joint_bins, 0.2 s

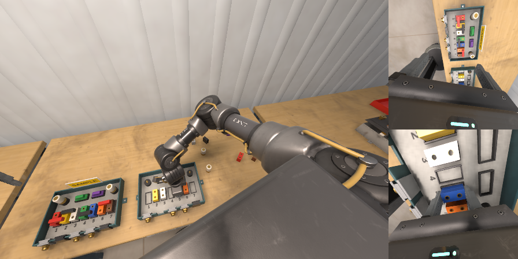R joints 71 7 -118 103 -65 -25 110, 359 -73 34, 0 0 -100, 97 -26 0, 49. L joints 132 52 -127 124 -74 19 -147, 430 370 373, 0 0 -100, 84 -54 0, 110. Torso joints 914. Base. Head -28 49. Camera 119 -37 757, 58 -31 -75, -48 -88 0

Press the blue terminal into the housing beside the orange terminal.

124 128 127 121 132 128 121 92 127 127 128 125 128 128 126 255 128 128 128 128 128 128
